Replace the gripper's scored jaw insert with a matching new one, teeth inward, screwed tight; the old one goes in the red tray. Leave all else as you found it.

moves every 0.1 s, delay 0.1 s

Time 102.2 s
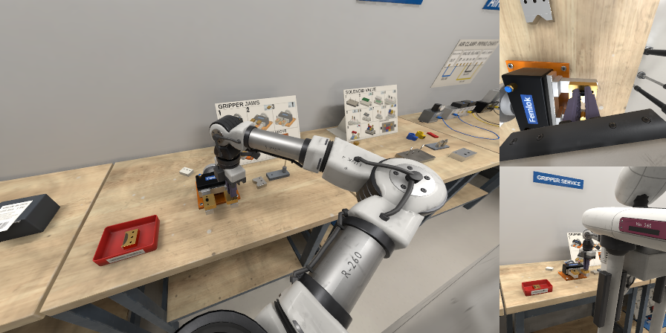C538 R482608348501600500549500413009e556551298

R500500500500554500500e501505502
R500500500500555500500
R499500500500555500500e500498499
R500500500500554500500e500501500
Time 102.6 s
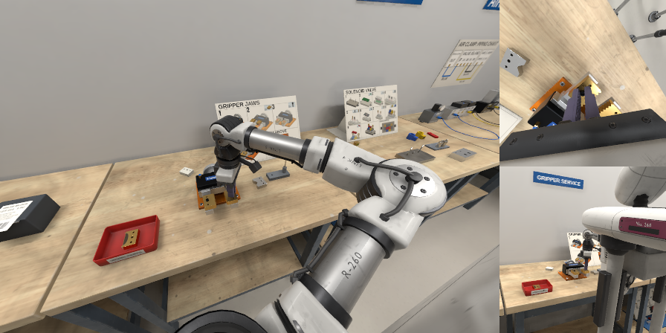C538 R482608348500600500472500404009e556552297

R500500500500554500500e500499499
R500500499500555500500e501504501
R500500499500555500500
R499500499500554500500e500502501
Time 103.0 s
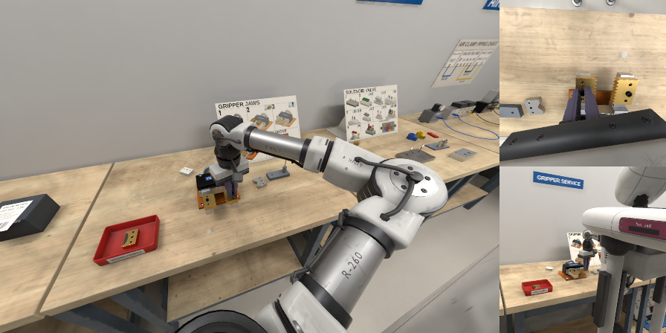C538 R482608348500600500412500453009e556551297

R499500499500554500500e500502501
R499500499499554500500e500501501
R500500499500554500500e500502501
R499500500500554500500
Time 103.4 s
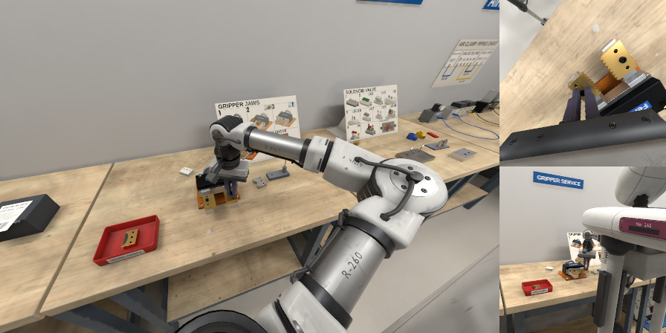C538 R482608348500600500402500519009e556551297

R499500500500555500500e500502501
R499500500500555500500e500501501
R499500500499554500500e500499500
R499500500500554500500e500500500
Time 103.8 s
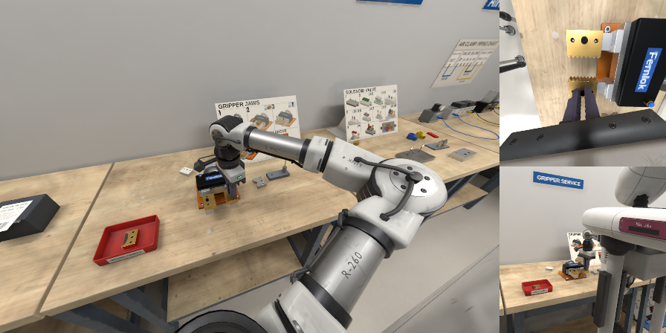C538 R482608348501600500453500588009e556552297

R499500500500555500500
R499501500500550501500
R499501500500530501500e499492497
R499500500500511500500
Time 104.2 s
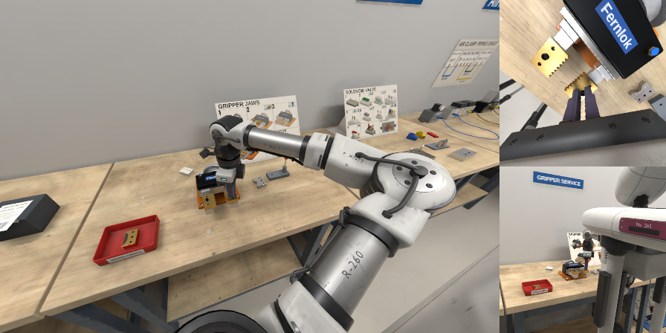C538 R482608348500600500524500597009e555548296

hold
hold
R499500500500499500505
hold
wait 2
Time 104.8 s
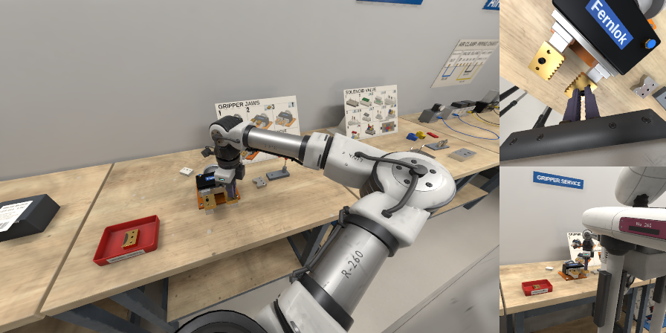C538 R482608348501600500528500596009e555548296

hold
hold
R501500500500495501500
R501500500500476500500
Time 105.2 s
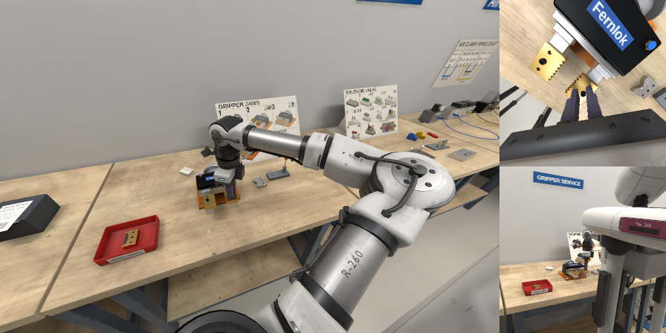C538 R481608348501600500527500596014e555548296

R500500500500456500500
R500500500500447500500
R500500500500446500500
R500500500500445500500e502520507
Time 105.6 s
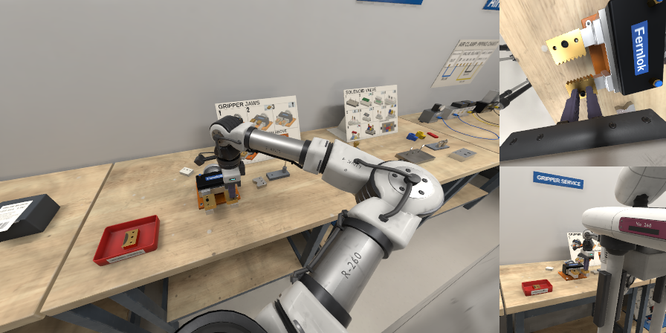C538 R482608348500600500467500594014e556553298

R500500500500445500500
R500501500500446500500
R500500500500446500500
R500500500500445500500
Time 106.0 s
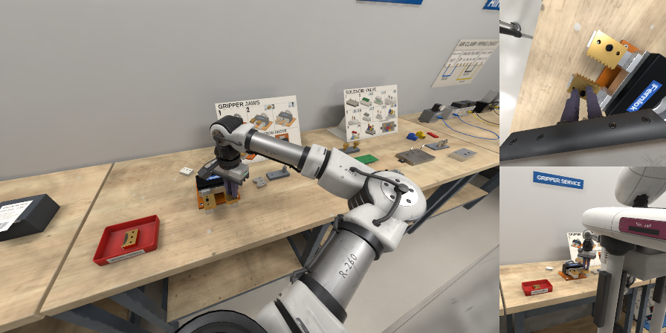C538 R481608348500600500410500543014e557561300

R501500500500445500500e500500500
R500500500500446500500
R500500500500446500500e500500500
R499501500500446500500e500497499
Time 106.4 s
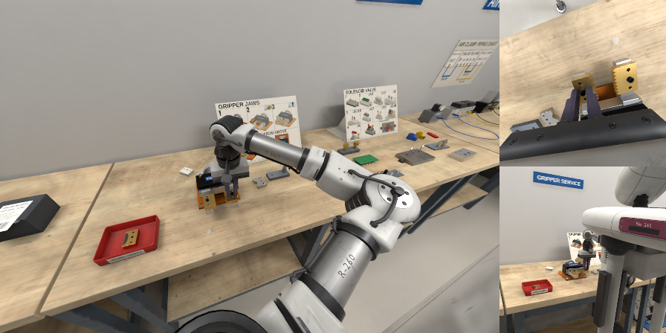C538 R482608348501600500403500475014e557563301

R500500500500446500500
R500499500500445500500e501502500
R500500500500445501500e501497498
R500500500500446500500
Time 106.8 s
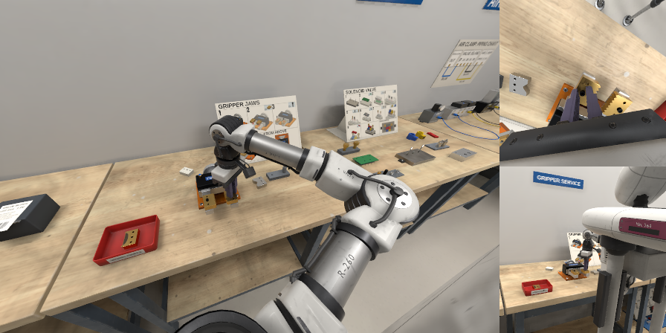C538 R481608348501600500459500409014e557564302

R500500500500446500500e500503501
R500501500500445500500e500498499
R500500500500445500500
R500500500500446500500e500503501
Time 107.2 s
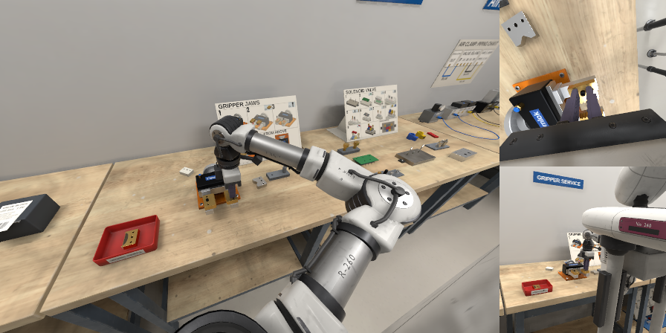C538 R482608348501600500536500407014e557563301

R500500500500446500500e500497499
R500500500500446500500
R500500500500445500500e499501501
R500500500500445500500e500495498
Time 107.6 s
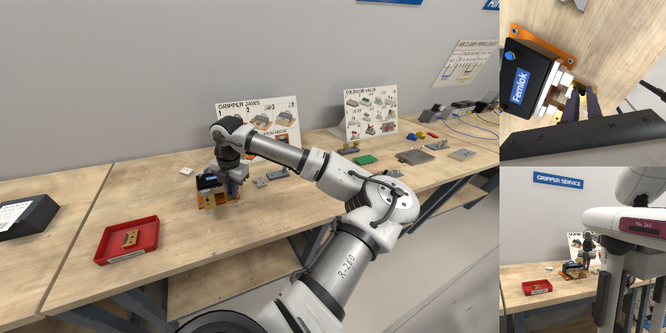C538 R481608348500600500591500459014e557564302

R500499500500446500500
R500500500500446500500
R500501500500445500500
R500500500500445500500
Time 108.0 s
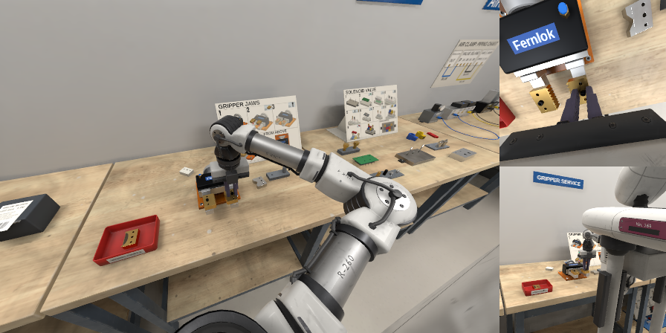C538 R481608348500600500596500527014e557565302

R500500500500451500500
R500500500500470499500
R500500500500489499500
R500500500
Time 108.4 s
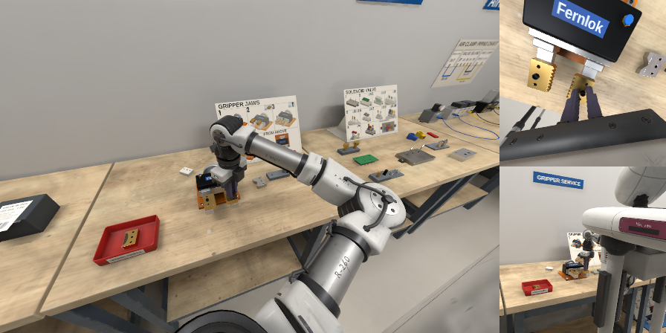C538 R481608348500600500559500581014e557571304

hold
R501500500500500500494
R500500500
R500500500
hold
R500500500500505500500
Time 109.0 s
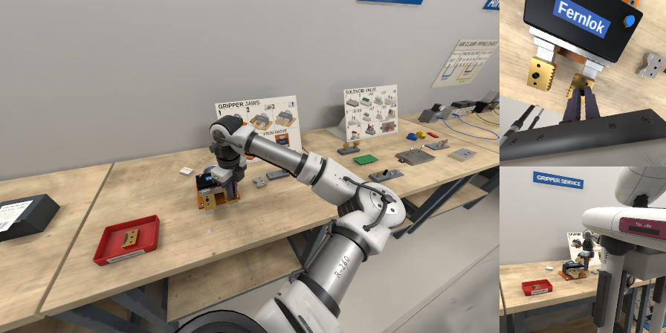C538 R482608348501600500558500581009e557571304

R500500500500524500500
R500500500500544500497e502487495
R500500500500553500500
R500500500500554500500
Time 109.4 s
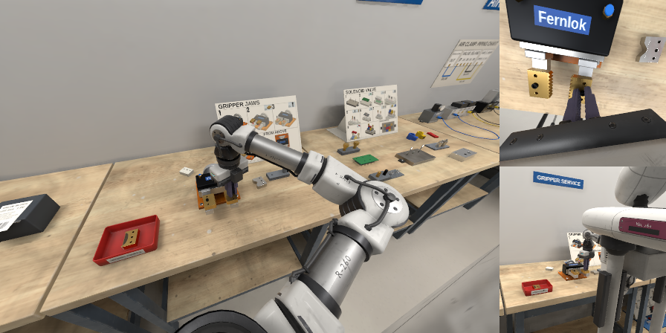C538 R482608348500600500581500558009e557568303

R500500500500554500500
R500500500500555500500
R500500500500555500500
R500500500500555500500
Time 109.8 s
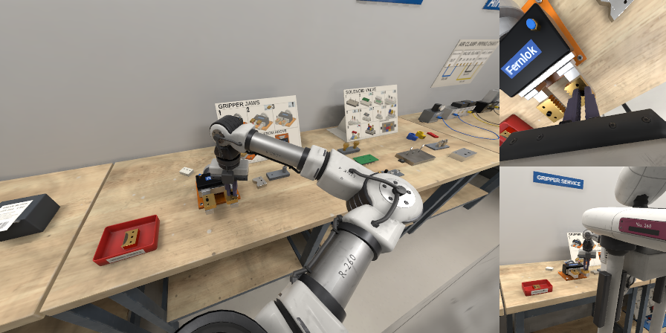C538 R482608348500600500600500493009e557561301

R499500500500554500500
R499500500500554500500
R499500500500554500500
R500500500500555500500e499493498
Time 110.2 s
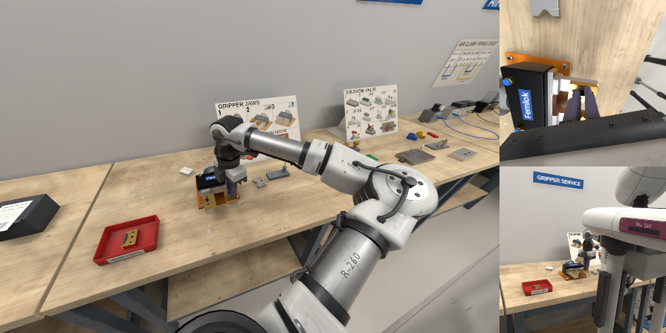C538 R481608348500600500557500418009e556554298

R500500500500555500500
R500500500500554500500e499496499
R499500500500554500500e500502501
R499500500500554500500
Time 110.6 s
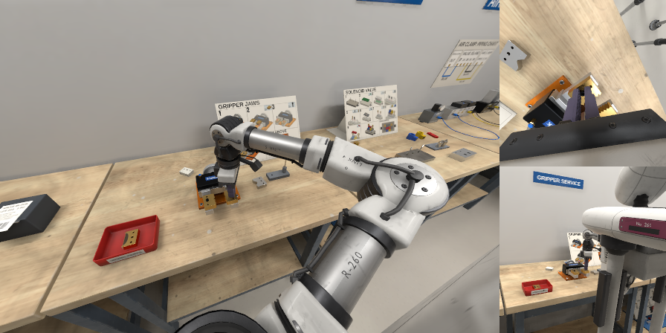C538 R482608348500600500482500402009e556551297

R499500500500554500500e500503501
R500500500500555500500e500501500
R500500500500555500500e501504501
R500500500500555500500e500501501
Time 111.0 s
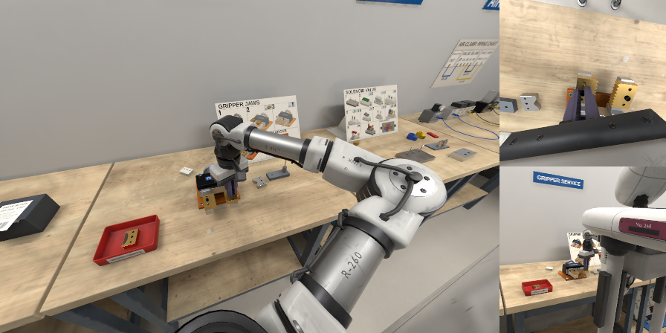C538 R482608348500600500423500436009e556551297

R499500500500554500500e500500500
R499500500500554500500e500501501
R499500500500554500500e500498499
R499500500500554500500e501503501
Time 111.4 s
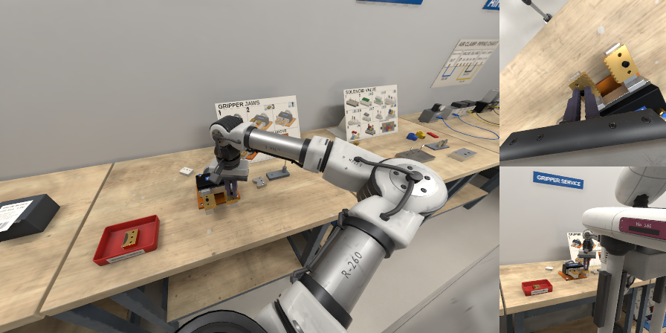C538 R482608348500600500402500519009e556552298

R499500500500555500500e500500500
R499500500500555500500e500503501
R499500500500554500500e500501500
R499500500500554500500
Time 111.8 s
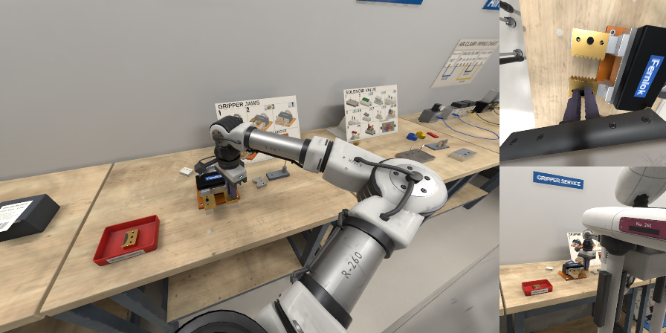C538 R482608348500600500445500584009e556552298

R499500500500555500500
R499500500500550500500e496483495
R499500500500530500500
R499500500500511501500
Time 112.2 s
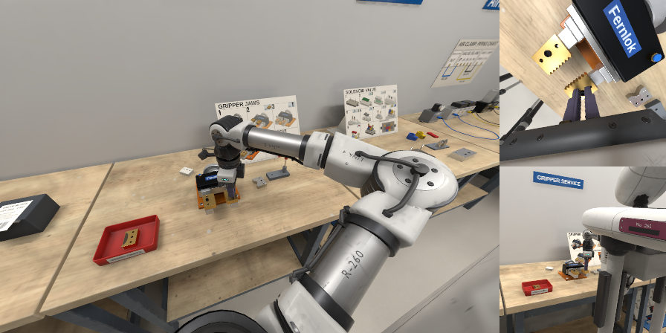C538 R482608348501600500518500598009e555547296

hold
hold
R499500500500499500505
hold
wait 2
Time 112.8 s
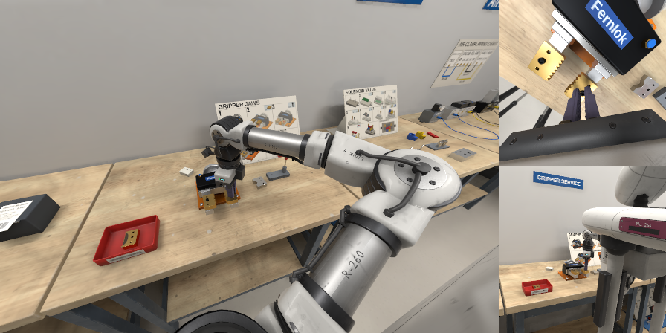C538 R482608348500600500528500596009e555546296

hold
hold
R500500500500495500500
R500500500500476500500
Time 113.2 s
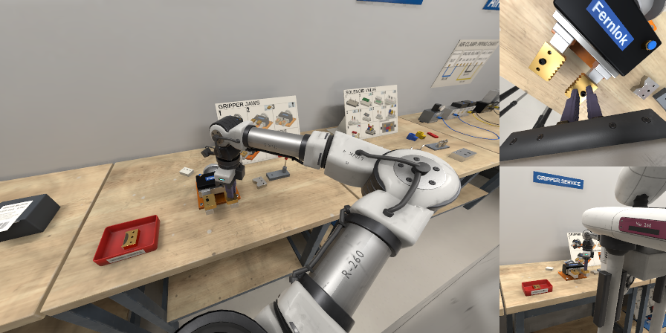C538 R481608348500600500528500596014e555546296

R500500500500456500500
R501500500500447500500
R501500500500446500500
R500500500500446500500
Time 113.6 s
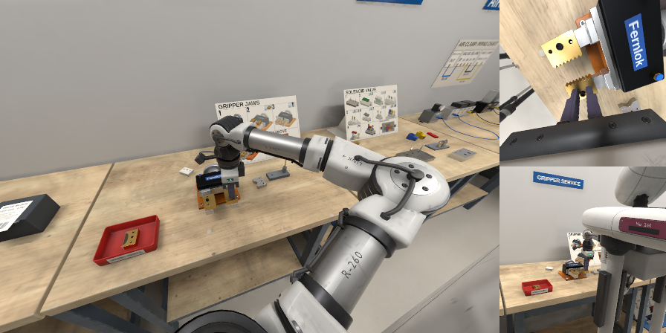C538 R482608348500600500476500597014e556551297

R500500500500445500500e502521507
R500500500500445500500
R500500500500446500500
R500500500500446500500
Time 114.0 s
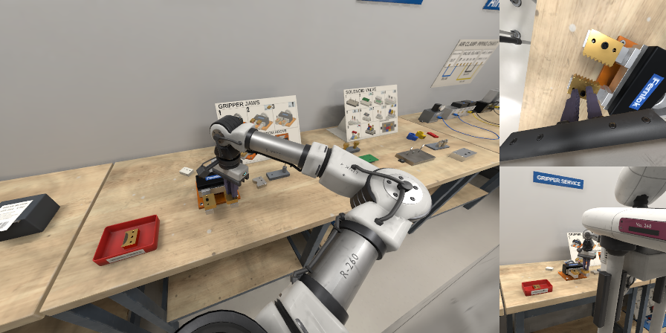C538 R482608348500600500419500559014e557559300

R500500500500445500500e501510503
R500500500500445500500e500499500
R500500500500446500500
R500500500500446500500e501502500
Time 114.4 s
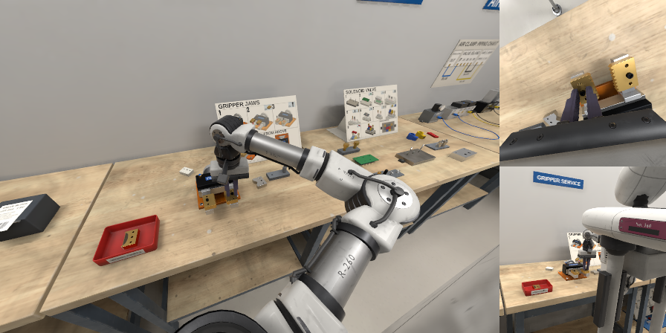C538 R481608348500600499403500474014e557563301

R500501500500446501500e501497498
R500500500500446500500
R500500500500445500500e500503501
R500500500500445500500e500497499
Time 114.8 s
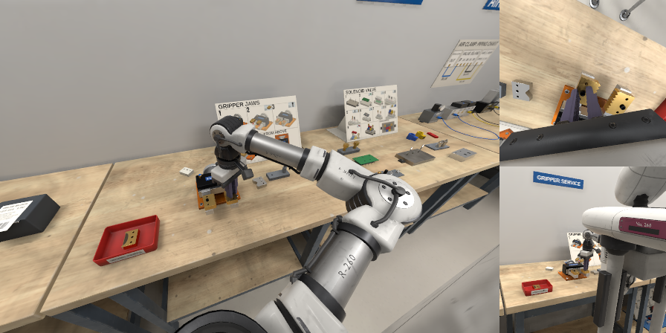C538 R482608348500600500449500414014e557563301

R500500500500446500500
R500500500500446500500e500503501
R500501500500445501500e500497498
R500500500500445500500
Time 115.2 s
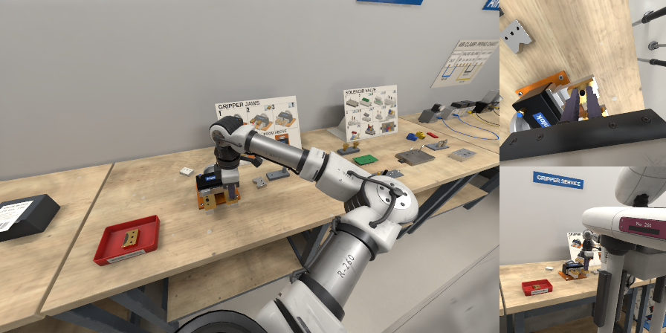C538 R481608348500600500526500403014e557564302

R500499500500446500500e500502501
R500500500500446500500e500497499
R500500500500446500500
R500500500500445500500e500503501
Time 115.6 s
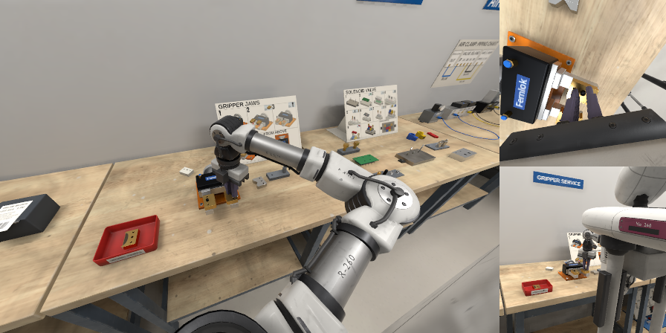C538 R482608348500600500587500451014e557563301

R500500500500445500500e500497499
R500500500500446500500
R500500500500446500500e499507503
R500500500500445500500
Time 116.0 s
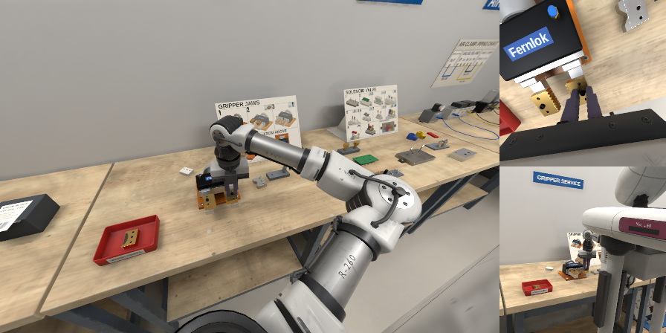C538 R482608348500600500596500527014e557564301

R500500500500450500500
R500500500500470500500
R500500500500489500500
R500500500
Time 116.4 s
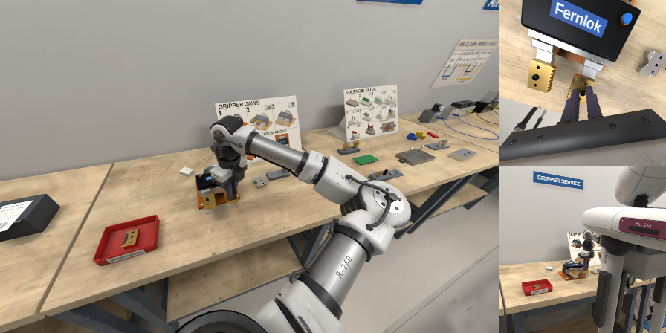C538 R482608348500600500560500580014e557568303

hold
R500500500500501500494
hold
hold
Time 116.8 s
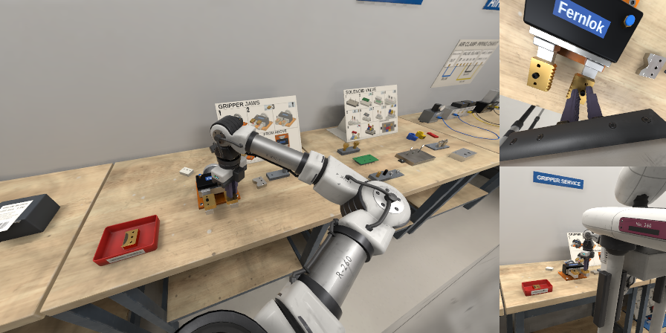C538 R482608348500600500559500581014e557569303

hold
hold
hold
R500500500500505500500
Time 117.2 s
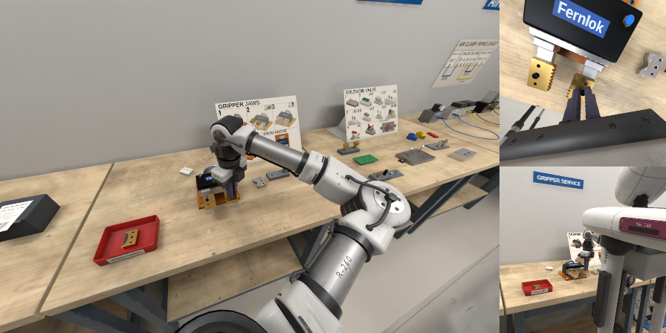C538 R482608348500600500559500581009e557568303

R500500500500524500497
R500500500500543500500
R500500500500552499500
R500500500500554500500
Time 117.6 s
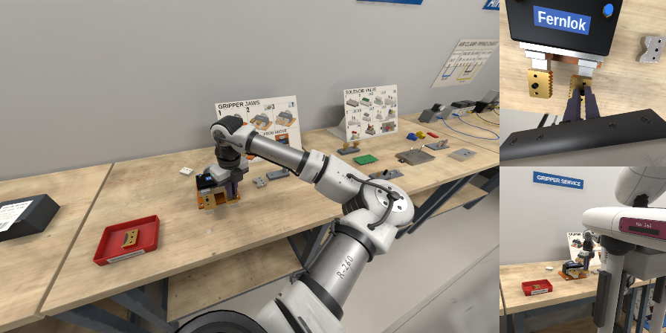C538 R482608348500600500582500558009e557566302

R500500500500555500500
R500500500500555500500
R500500500500554500500
R499500500500554500500
